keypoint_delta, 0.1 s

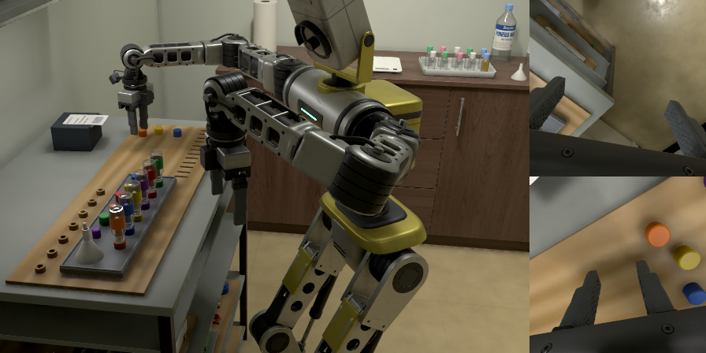R -355 680 1672, 1 100 -1, 39 0 92, 40. L -61 547 991, 0 100 0, 39 0 -92, 110. Base. Camera 1607, 0 45 90, 100 -1 0

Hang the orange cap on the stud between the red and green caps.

R498503540494500503502500499 B500500500
